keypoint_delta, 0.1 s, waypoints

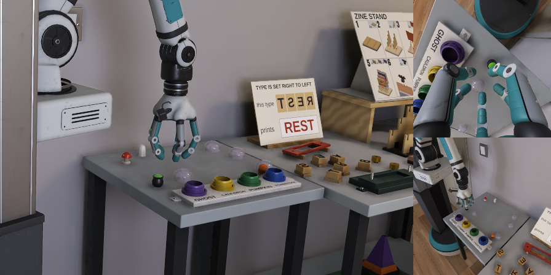R -48 489 1643, 1 100 0, -36 0 93, 47, tips 0 -32 147, 30 -10 147, 19 26 146, -18 25 147, -30 -10 147. Base. Camera 1427, 2 26 97, 100 -8 0

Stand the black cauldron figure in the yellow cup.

R473507496500500495497500503t500500500i500500500m500500500r499500500l500500500 B500500500
